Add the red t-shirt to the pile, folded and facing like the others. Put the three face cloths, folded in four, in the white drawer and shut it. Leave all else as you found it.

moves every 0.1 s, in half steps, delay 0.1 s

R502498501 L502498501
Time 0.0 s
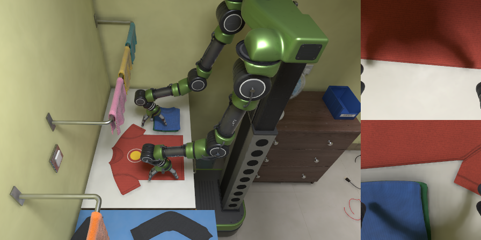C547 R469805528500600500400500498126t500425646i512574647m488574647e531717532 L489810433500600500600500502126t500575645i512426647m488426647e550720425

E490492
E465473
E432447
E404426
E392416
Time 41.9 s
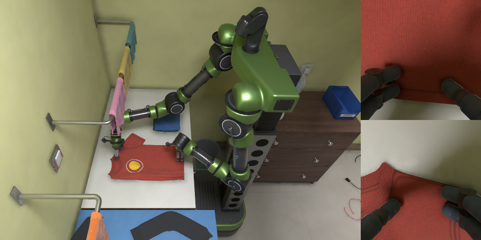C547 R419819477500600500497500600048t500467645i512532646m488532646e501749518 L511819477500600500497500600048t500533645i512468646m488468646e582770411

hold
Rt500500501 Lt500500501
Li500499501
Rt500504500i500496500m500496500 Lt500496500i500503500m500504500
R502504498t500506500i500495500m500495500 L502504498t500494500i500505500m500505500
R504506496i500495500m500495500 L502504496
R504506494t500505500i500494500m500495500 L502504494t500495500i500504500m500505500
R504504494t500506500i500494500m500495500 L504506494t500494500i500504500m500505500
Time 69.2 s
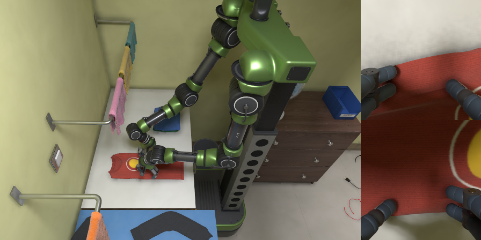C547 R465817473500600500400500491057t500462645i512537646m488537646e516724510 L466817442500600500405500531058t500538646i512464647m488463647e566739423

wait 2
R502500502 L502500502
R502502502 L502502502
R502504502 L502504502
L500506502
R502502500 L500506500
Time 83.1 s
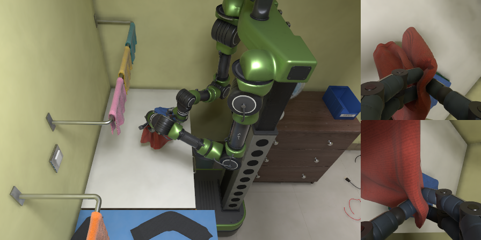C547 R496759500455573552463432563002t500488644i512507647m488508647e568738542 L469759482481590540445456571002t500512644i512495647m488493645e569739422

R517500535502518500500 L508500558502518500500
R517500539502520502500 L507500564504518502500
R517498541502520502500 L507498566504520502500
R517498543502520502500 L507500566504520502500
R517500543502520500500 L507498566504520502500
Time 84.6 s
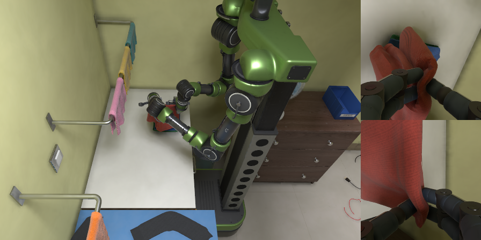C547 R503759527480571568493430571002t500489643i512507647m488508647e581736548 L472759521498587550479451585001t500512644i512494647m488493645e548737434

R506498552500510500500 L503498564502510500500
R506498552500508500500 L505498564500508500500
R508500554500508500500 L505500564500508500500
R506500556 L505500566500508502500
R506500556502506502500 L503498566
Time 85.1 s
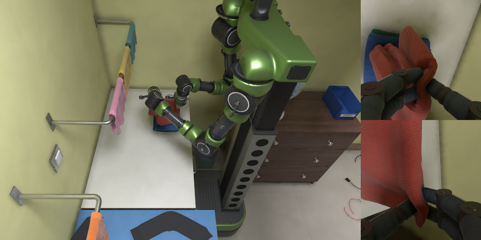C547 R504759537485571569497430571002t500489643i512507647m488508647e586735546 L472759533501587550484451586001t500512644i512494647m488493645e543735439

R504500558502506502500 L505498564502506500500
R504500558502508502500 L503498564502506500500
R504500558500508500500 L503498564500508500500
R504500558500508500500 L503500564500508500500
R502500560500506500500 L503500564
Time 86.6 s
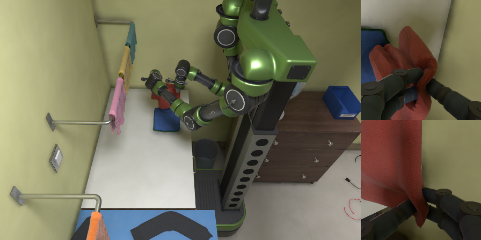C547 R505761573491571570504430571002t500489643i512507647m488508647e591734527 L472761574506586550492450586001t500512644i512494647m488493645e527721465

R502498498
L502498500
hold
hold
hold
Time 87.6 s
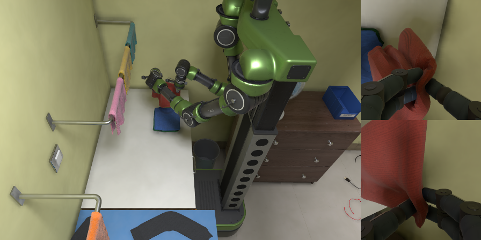C547 R505761574491570570504430571002t500489643i512507647m488508647e591734526 L472761577505586550492450586001t500512644i512494647m488493645e526720467

hold
hold
hold
hold
hold
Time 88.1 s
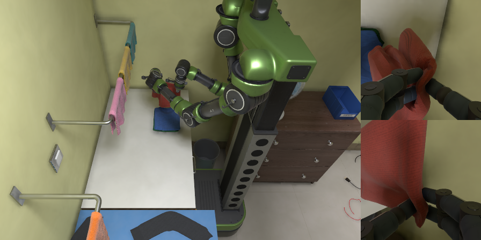C547 R505761574491570570504430571002t500489643i512507647m488508647e591734526 L472761577505586550492450586001t500512644i512494647m488493645e526720467

hold
hold
hold
hold
hold
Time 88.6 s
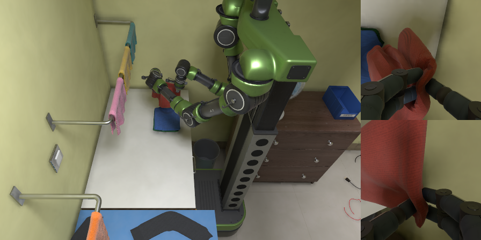C547 R505761574491570570504430571002t500489643i512507647m488508647e591734526 L472761577505586550492450586001t500512644i512494647m488493645e526720467

hold
hold
hold
hold
hold
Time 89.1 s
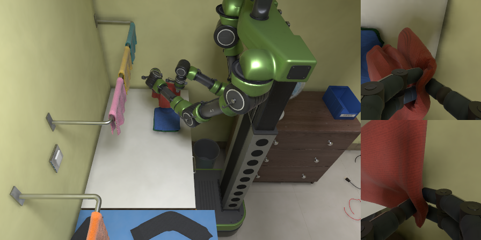C547 R505761574491570570504430571002t500489643i512507647m488508647e591734526 L472761577505586550492450586001t500512644i512494647m488493645e526720467

hold
hold
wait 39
R502498498502502500500 L502498496
R502500498506502500500 L502498496500502500500
R500500498512504499500 L502498494502504500500
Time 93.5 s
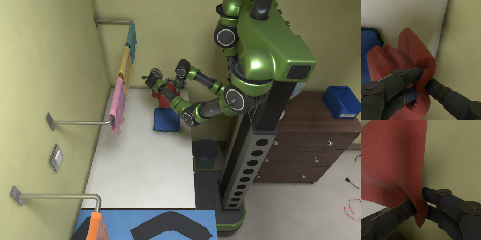C547 R505761574491570571504429571002t500489643i512507647m488508647e591734526 L472761577505586550492450586001t500512644i512494647m488493645e526720467

R500502500516506499500 L500498494502506500500
R500504504520508501500 L500500494504506502500
R501506508522508500500 L500502496504506502500
R501508516520504501500 L502504502
R502510522518500501500 L503508510502500500500
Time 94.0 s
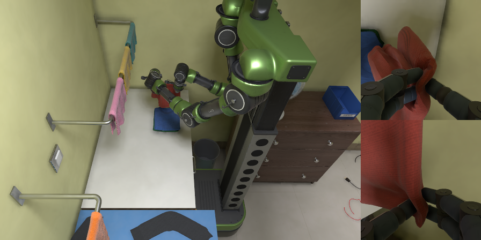C547 R504761575495561579507421561002t500489643i512507647m488508647e592734530 L472761576507585552495449586001t500512644i512494647m488493645e526720467

R502512532516496501500 L501510520502496500500
R503516534514496501500 L502516526502494500500
R502522528512496501500 L502522522502492500500
R503526514508496501500 L503526512
R502526500 L502526498
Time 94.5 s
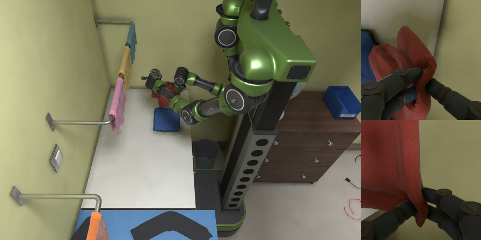C547 R504765581493553585506416553001t500489643i512507647m488508647e593733528 L472765580506585553493448585001t500512644i512494647m488493645e525718470

R503522488500498500500 L503522488
R502516478494498500500 L502516476
R504508468490498499500 L504508468
R503504460490500499500 L503504458
R503502454488500499500 L505502454
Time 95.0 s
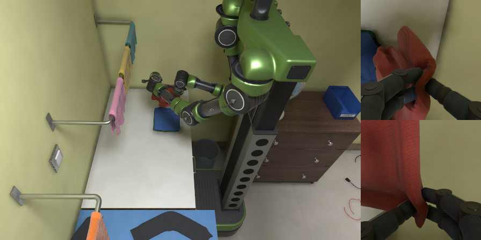C547 R504769578492555583505417555001t500489643i512507647m488508647e595733529 L472768577505585553492448585001t500512644i512494647m488493645e527720467

R503502454490500501500 L503502454
R503502456490498501500 L503504456
R505504458490498501500 L503506458498500500500
R505504460490500499500 L503504458
R503506460488500499500 L503506458496500500500
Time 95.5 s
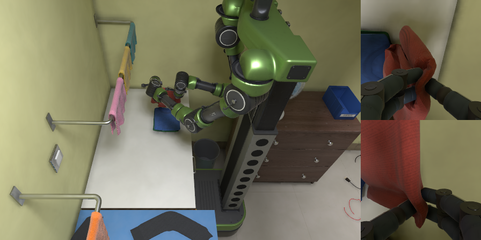C547 R504770570491560580504420560001t500489643i512507647m488508647e596732532 L472769569505585553492448585001t500512644i512494647m488493645e529724461

R503506460490500499500 L503506460
R503506460490498501500 L503508460496502500500
R503508460490500501500 L503508460
R503508462490500501500 L503510460
R503510462492500501500 L503512462
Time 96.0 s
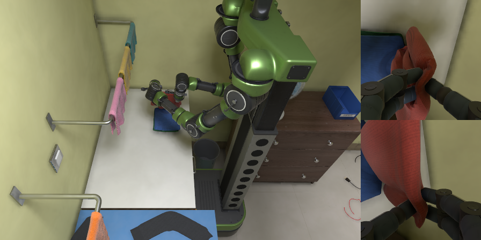C547 R505771562491566575503425566001t500489643i512507647m488508647e596732535 L472771561505586551492450586001t500512644i512494647m488493645e531727456

R503512462492500501500 L503512462
R503516462492498499500 L503516462
R503518462492498499500 L503516462
R503518464 L503518464
R505520464494500500500 L505520464
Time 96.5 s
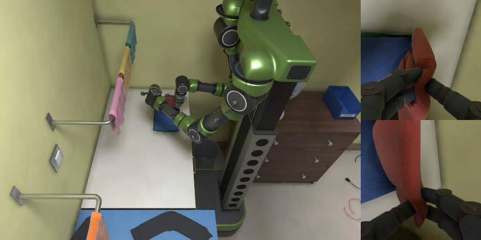C547 R505775554491570571503429571001t500489643i512507647m488508647e595732539 L473775553505586550492450586001t500512644i512494647m488493645e534730450

R505520466492500501500 L503520466500500500500
R505522466492500501500 L503522464
R504522468492500501500 L503524466
R504524468494500500500 L504524468
R502524470494500500500 L502524470
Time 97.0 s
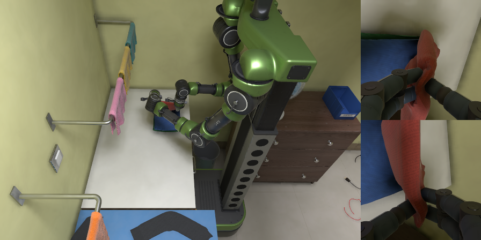C547 R505779548491573568503432573001t500489643i512507647m488508647e595732542 L473779547505586550492450586001t500512644i512494647m488493645e536732447

R502524470494500500500 L502526470
R502526472494500500500 L502526470
R504528472494500500500 L502528472
R504530472 L504528472
R504530474496498500500 L502530474
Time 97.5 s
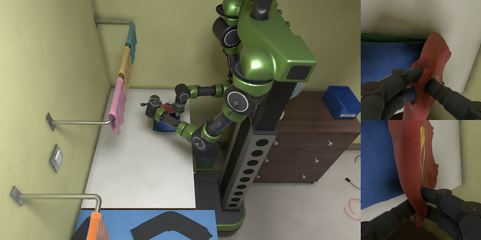C547 R505784542491576565503435576001t500489643i512507647m488508647e594733544 L473784541505586550492450586001t500512644i512494647m488493645e538733444

R502530474494498500500 L502530474
R502532476 L502532476
R502532476494500500500 L502534476
R504532476 L502532476
R502532478494500500500 L502532476
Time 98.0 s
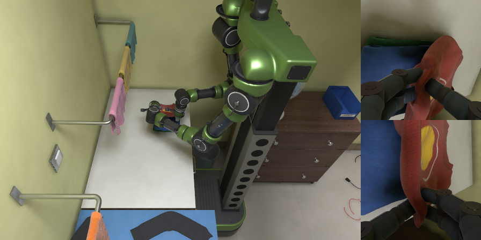C547 R505792537490578562502438578002t500489643i512507647m488507646e592733546 L473792536505586550492450586001t500512644i512494647m488493645e539734442

R502532478 L502534478
R503532480494500500500 L503534480
R503534480 L503534482
R503534482496500500500 L503534482
R503536482496498498500 L503534482
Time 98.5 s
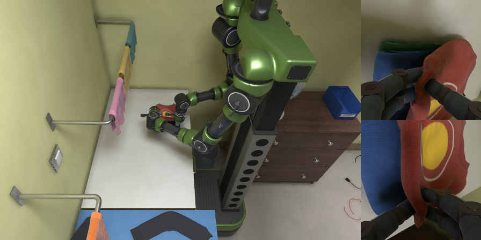C547 R506798533491580560502440580002t500489643i512507647m488507646e591733546 L473798532505586550492450586001t500512644i512494647m488493645e539734441

R503534484494498498500 L501534482
R503532486 L501532484
R503530488496500500500 L501530486
R503524490 L503524490
R503518492496500500500 L503518492
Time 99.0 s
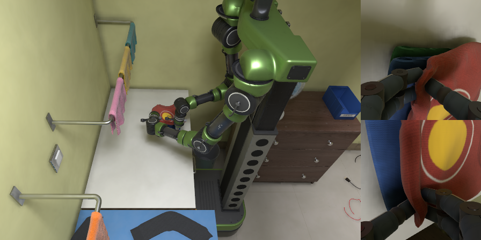C547 R506805530491581558501442582002t500489644i512507647m488507646e589734546 L473805529505586550492450586001t500512644i512494647m488493645e538734441

L502510496
R502504496498500500500
hold
hold
hold
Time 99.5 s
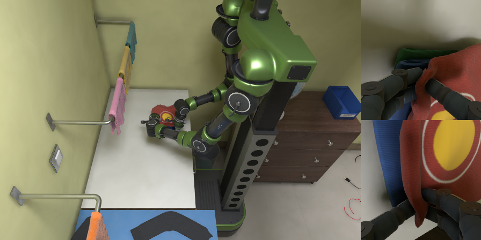C547 R506807529491582557501443582002t500489644i512507646m488507646e588734546 L473808528505586550492450586001t500512644i512494647m488493645e538734441

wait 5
R502500500
L502500498
R502502496 L502500496
R502504494 L501502492
R501506492 L501504490
R501506492500500502500 L503504490
R501506490 L503504490
R501506492
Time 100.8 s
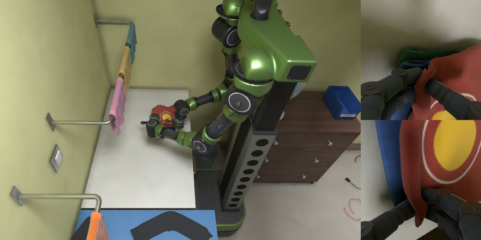C547 R506808528491582557501443582002t500489644i512507646m488508646e588734547 L473808527505586550492450586001t500512644i512494647m488493645e538734440

R502504494500500500500 L502502494
hold
R502504496
hold
hold
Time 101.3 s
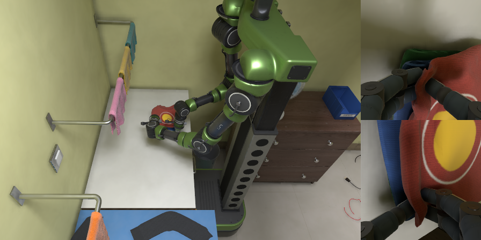C547 R506808528490581557501442582002t500489644i512507646m488508646e587734547 L473808526505586550492450586001t500512644i512494647m488493645e538734440

hold
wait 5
R502498500
hold
hold
Rm500474486
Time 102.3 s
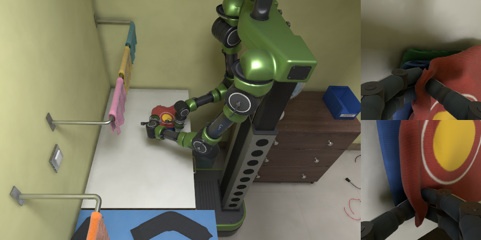C547 R506808528490582557501443582002t500489644i512507646m488508646e587734547 L473809526505586550492450586001t500512644i512494647m488493645e538734440

R502498498
hold
hold
R502500500
hold
R502498498
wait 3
R502500500
Rt500523487i500481489m500480489 Lt500476486i500521488m500517491
Rt500506496i500498496m500497496 Lt500493496i500503496m500501498
Rt500489501i500515500m500514500 Lt500511501i500485499m500485501
Rt500484502i500518501m500518501 Lt500515502i500481500m500482501
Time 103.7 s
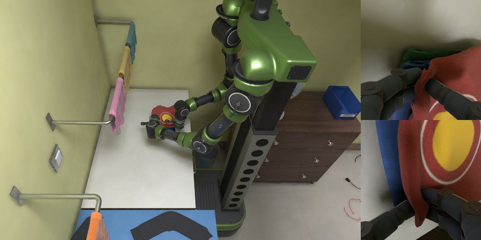C547 R506808528490582557501443582007t500487643i512511645m488511645e587734547 L473809526505586550492450586006t500513643i512491645m488488645e538734440

Rt500483502i500519501m500518501 Lt500517502i500479501m500482501
Rt500486502i500510500m500509500 Lt500509501i500481501m500484501
Rt500488502i500503500m500503500 Lt500502500i500483501m500487501
Rt500490502i500499500 Li500486501
Rt500492502i500500501 Li500489502
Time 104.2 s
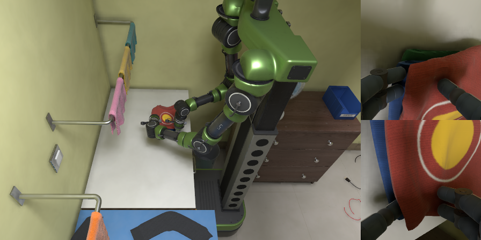C547 R506807528490582557501443582036t500474645i512527646m488527647e587734547 L473808526505586550492450586038t500528645i512473645m488472646e538734440

Rt500501501i500498500m500498500 Lm500496501
Rt500507499i500496499m500495499 Li500495502m500498501
Rt500510497i500493498m500493498 Li500496502m500500501
R500504498t500507498i500495499 L504500496i500505500m500499502
R499504490t500495502i500503501m500504501 L503500492i500508499
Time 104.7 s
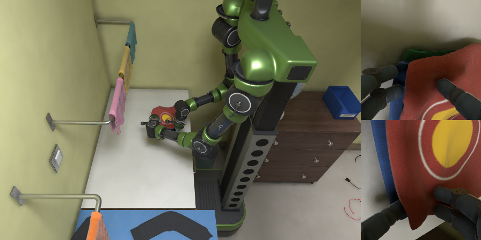C547 R506808527491582557501443582023t500481643i512521645m488521645e587734547 L473808526505586550492450586040t500527645i512466647m488474646e538734440

R499500482 L503494486i500508499
R500492478t500493502 L503488480
R502482474t500492501 L502476476500498500500m500497501
R502470472t500491501 L502464474m500502499
R502460470t500497500 L504458472m500504499
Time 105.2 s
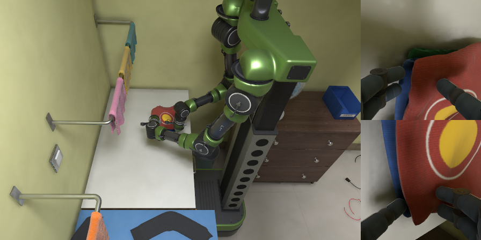C547 R505806523490582557501443582037t500472645i512526647m488526647e585735548 L474805522505586550492450586038t500527645i512473646m488470647e541736437

R502456472t500501500 L502456472
R504458472 L502460472
R504464474t500501500 L502466472
R502472474498502500500 L502474472
R502480474496502498500 L504482470498502500500
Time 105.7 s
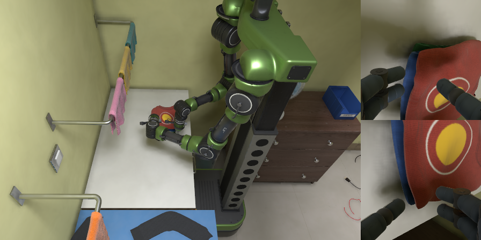C547 R506799518490582557501443582036t500473645i512526647m488526647e583735549 L474798517505586550491450586036t500527645i512474646m488474647e545737434

R502484472492500499500 L504486468496502502500
R502488472490500497500 L503490464494502502500
R502490474490500497500 L503492464494500502500
R502490474490500497500 L501492462494500502500
R502490474490500497500 L501492462494500502500
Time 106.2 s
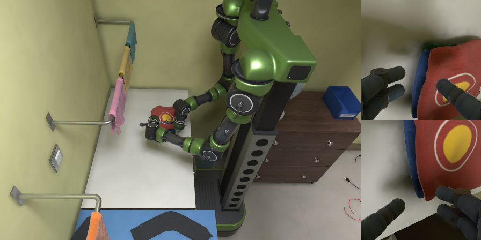C547 R506796512492585552501448586036t500473645i512526647m488526647e581736548 L474796510504588547493453588036t500527645i512474646m488474647e549738431

R502490474490500499500 L501494460
R502492474490500499500 L501494460494502502500
R502492474490500497500 L501494460
R502492474490500497500 L501494460494502502500
R502492474490500497500 L501496458494500502500
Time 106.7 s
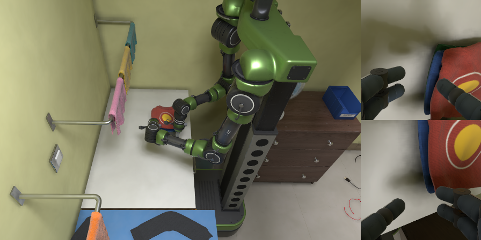C547 R506794508493589546500454589036t500473645i512526647m488526647e580736548 L474795502503589545494456589036t500527645i512474646m488474647e551738429

R502494476490500497500 L501494456494500502500
R502494476490500497500 L501494454494500502500
R502494476490500497500 L499494454494502502500
R502494474490500499500 L499496454494502502500
R502496474490500499500 L500496452494502502500
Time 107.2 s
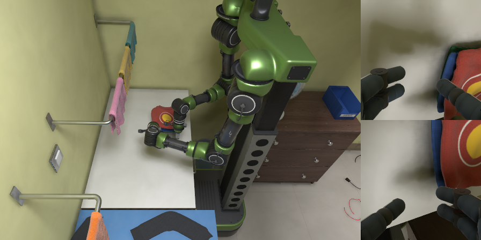C547 R506793502496592540499460592036t500473645i512526647m488526647e579736547 L473794493502591541495459591036t500527645i512474646m488474647e554739427

R502496476490500497500 L500496450
R502496476490500497500 L500498450494500502500
R502496476490500497500 L498498448494500502500
R502496476490500497500 L498498448494500502500
R502496476490500497500 L500498446494502502500
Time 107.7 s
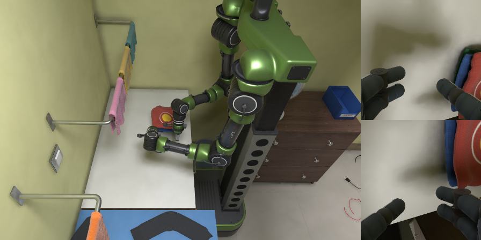C547 R506793497497594533498467594036t500473645i512526647m488526647e577737546 L473793483501593538496462593036t500527645i512474646m488474647e556739425

R502498478490500499500 L500498448
R503498480492500499500 L500498452494502502500
R503500484492500499500 L499498460
R503498488 L500498468
R503500492496500498500 L501498480
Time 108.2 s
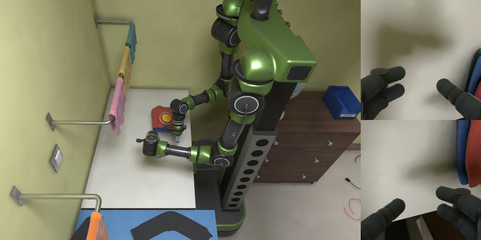C547 R506792493499596527498473596036t500473645i512526647m488526647e576737546 L472793473500594535497465594036t500527645i512474646m488474647e558739424

hold
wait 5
R500498502
hold
hold
hold
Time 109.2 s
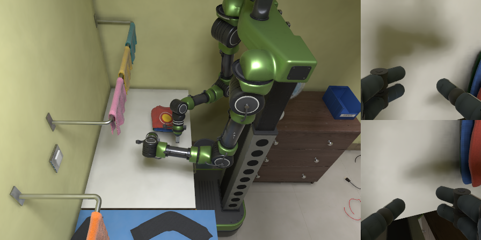C547 R506792492499597526498474597036t500473645i512526647m488526647e576737545 L472793471500594534498466594036t500527645i512474646m488474647e558739424

R502498500 L502498500
R502488500e500488500 L502488500e500488500
R502472500e500472500 L502472500e500472500
R502452500e500456500 L502452500e500456500
R502438500e500448500 L502436500e502448500
R502434500e500444500 L502434500e502446500
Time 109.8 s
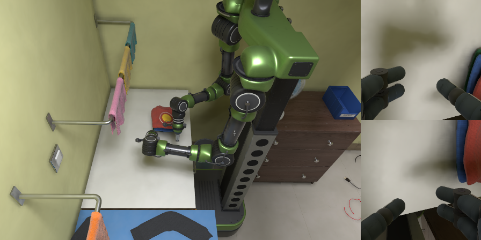C547 R506786492499597526498474597036t500473645i512526647m488526647e576732545 L472787471500594534497466594036t500527645i512474646m488474647e558733424

R502438500e500444500 L502438500e500444500
R502440500e500444500 L502440500e500444500
R502444500e500444500 L502444500e500444500
R502446500e500444500 L502446500e500444500
R502456500e502444500 L502456500e500444500
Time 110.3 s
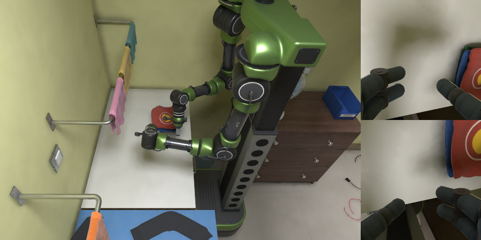C547 R506774492499597526498474597036t500473645i512526647m488526647e576720545 L472775471500594534498466594036t500527645i512474646m488474647e558722424

R502472500e502458500 L502472500e500458500
hold
R502496502
hold
hold
hold
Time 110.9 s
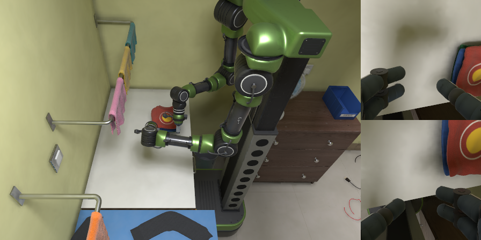C547 R506771492499597526498474597036t500473645i512526647m488526647e576715545 L472771471500594534497466594036t500527645i512474646m488474647e558717424

hold
B500500493
B500500480
B500500465
B500500452
B500500441
